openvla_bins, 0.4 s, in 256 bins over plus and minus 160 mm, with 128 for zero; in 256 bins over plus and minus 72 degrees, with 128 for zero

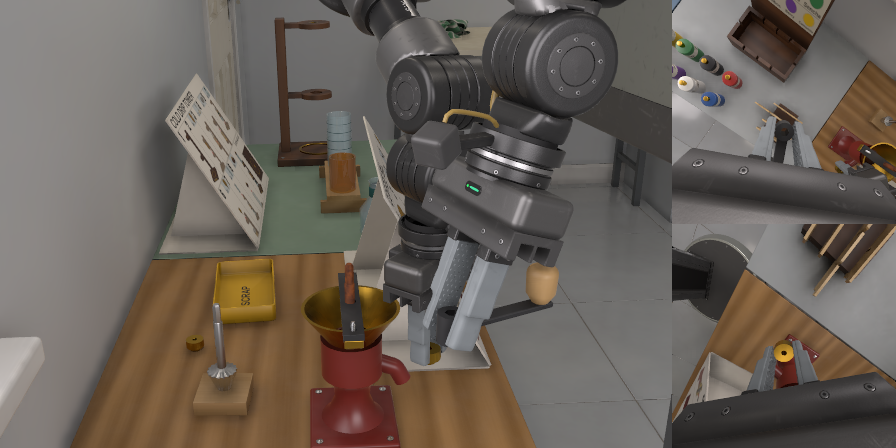R 104 137 883, 3 92 38, -64 31 -71, 25. L 88 77 605, -30 93 22, -42 -33 84, 23. Base. Camera 618, -3 -93 -38

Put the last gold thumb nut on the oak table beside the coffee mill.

153 194 164 129 182 150 0 128 128 128 128 128 128 0 128 128 128
